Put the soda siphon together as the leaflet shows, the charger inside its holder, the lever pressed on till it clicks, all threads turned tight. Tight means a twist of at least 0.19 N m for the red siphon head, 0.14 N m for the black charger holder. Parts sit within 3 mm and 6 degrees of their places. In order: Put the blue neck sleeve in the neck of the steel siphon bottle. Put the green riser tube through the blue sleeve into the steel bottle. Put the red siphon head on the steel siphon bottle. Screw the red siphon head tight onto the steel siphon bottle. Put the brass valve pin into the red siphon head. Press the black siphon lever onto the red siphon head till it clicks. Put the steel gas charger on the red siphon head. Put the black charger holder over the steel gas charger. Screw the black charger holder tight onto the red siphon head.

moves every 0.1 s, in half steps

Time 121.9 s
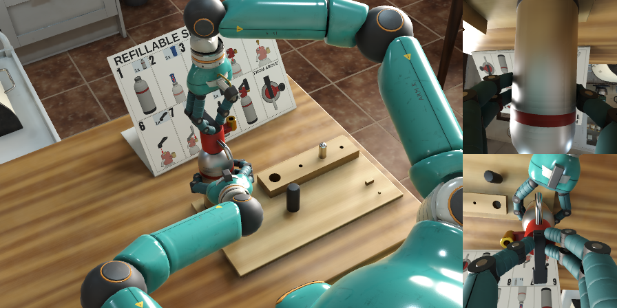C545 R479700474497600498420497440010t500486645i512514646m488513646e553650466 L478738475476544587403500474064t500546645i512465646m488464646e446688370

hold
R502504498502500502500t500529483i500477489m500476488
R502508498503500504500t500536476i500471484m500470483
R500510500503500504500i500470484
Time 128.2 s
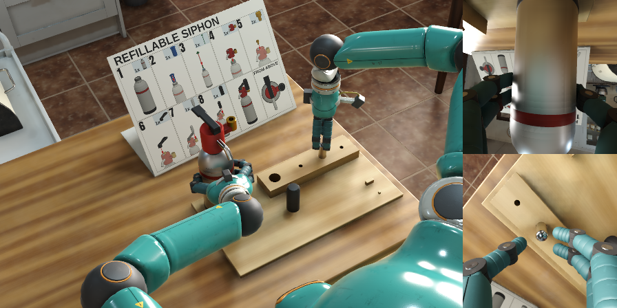C545 R537745506500600500481500402031t500475645i512524646m488524647e598666469 L478738475476544587403500474064t500546645i512464646m488464646e447688370

R500534500
R500530500
R500516500
R500506500
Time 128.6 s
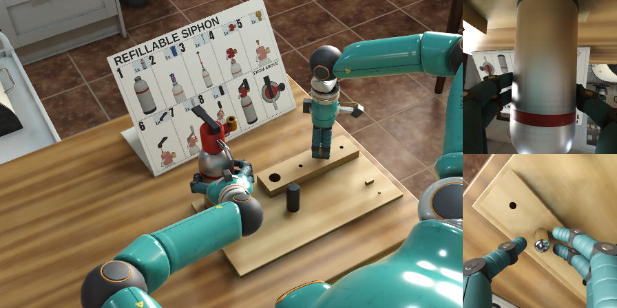C545 R537751506500600500481500402031t500475645i512524646m488524647e597668470 L478738475476544587403500474064t500546645i512464646m488464646e447688370

R500500500
Rt500503500i500496500m500496500
Rt500504500i500495500m500495500
Rt500504500m500495500
Rt500504500i500495500m500495500
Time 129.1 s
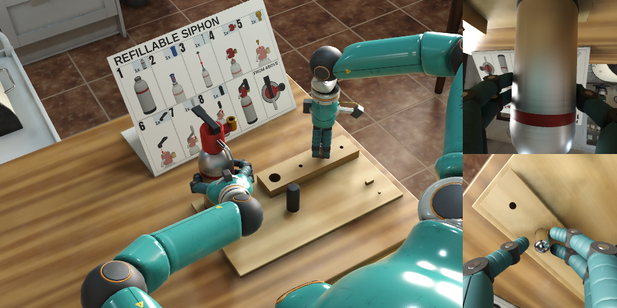C545 R537751506500600500481500402024t500479645i512520646m488520647e597668470 L478738475476544587403500474064t500546645i512464646m488464646e447688370

Rt500504500i500495500m500495500
Rt500504500i500495500m500495500
Rt500504500i500495500m500495500
Rt500504500i500495500m500495500
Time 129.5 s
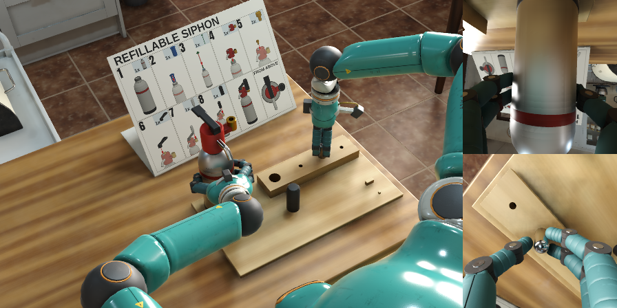C545 R537751506500600500481500402014t500483645i512514647m488514647e597668470 L478738475476544587403500474064t500546645i512464646m488464646e447688370

Rt500504500i500495500m500495500
Rt500499500i500499500m500495500
Rt500501499i500498499m500498499
Rt500507498i500494498m500496498
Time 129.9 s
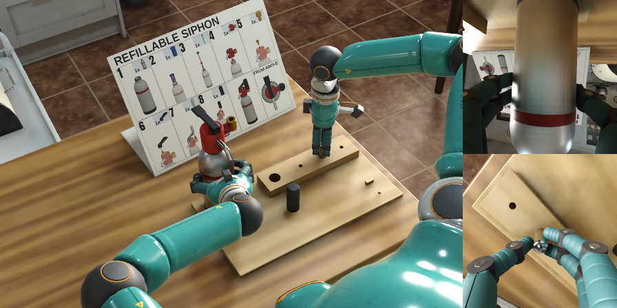C545 R537751506500600500481500402011t500484645i512512647m488511647e597668470 L478738475476544587403500474064t500546645i512464646m488464646e447688370

Rt500511496i500493497m500495497
hold
Ri500492497m500494498
R500494500t500508497e500492498
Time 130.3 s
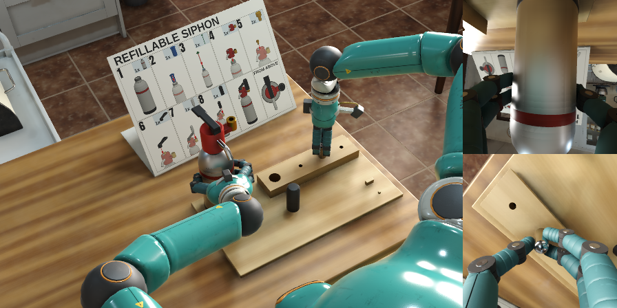C545 R537751506500600500481500402008t500486645i512512647m488510646e597668470 L478738475476544587403500474064t500546645i512464646m488464646e447688370

R500484500e500490498
R500472500e502490498
R500468500e504492497
R500464500e504490497
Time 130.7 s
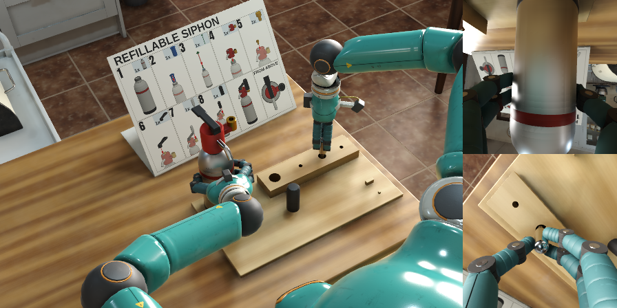C545 R537746506500600500481500402008t500486645i512512647m488510646e598666469 L478738475476544587403500474064t500546645i512464646m488464646e447688370

R500472500
R500484498
hold
hold
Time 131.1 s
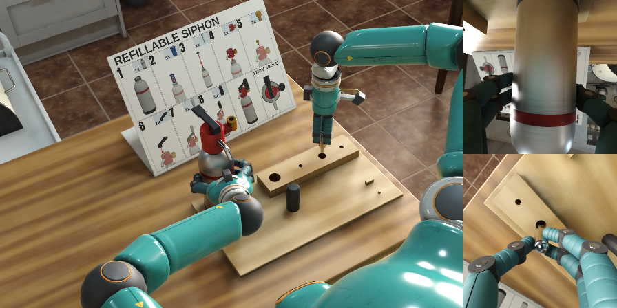C545 R537742506500600500481500402008t500486645i512512647m488510646e598664469 L478738475476544587403500474064t500546645i512464646m488464646e446688370

hold
R498484498500492500500
R493464497498482500500
R478440490498470500500
